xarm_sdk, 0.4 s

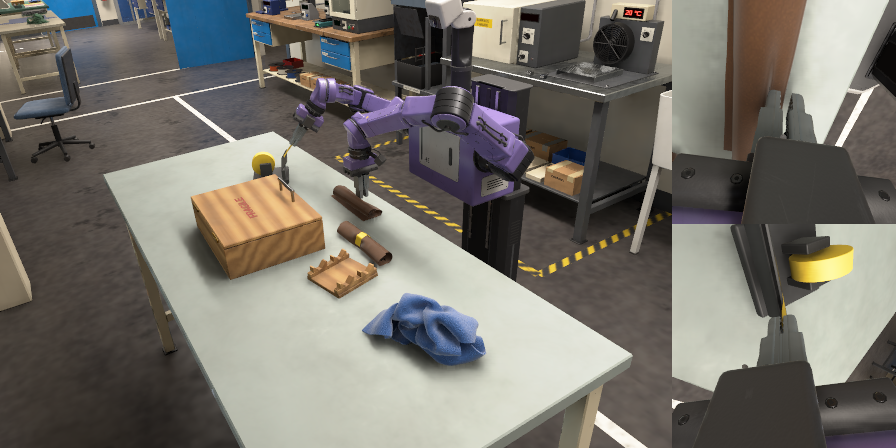R 453 -388 1002, 56 -24 -80, 73 -31 61, 1. L 383 -50 915, 1 0 -100, -100 -3 -1, 9. Base. Camera 1118 1264 1644, -38 -79 -48, -88 47 -8
right.set_servo_cartesian([452.8, -388.2, 1002.3, 142.7, 0.1, 67.0])
right.set_gripper_position(14)
left.set_servo_cartesian([382.9, -50.2, 915.3, -179.7, 0.2, -88.1])
left.set_gripper_position(79)
base.move(0.0, 0.0, 0.0)

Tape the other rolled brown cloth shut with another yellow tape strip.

right.set_servo_cartesian([453.0, -388.2, 1002.2, 142.6, 0.2, 67.0])
right.set_gripper_position(0)
left.set_servo_cartesian([388.8, -49.8, 917.1, -179.7, 0.2, -88.1])
left.set_gripper_position(85)
base.move(0.1, 0.0, 0.0)
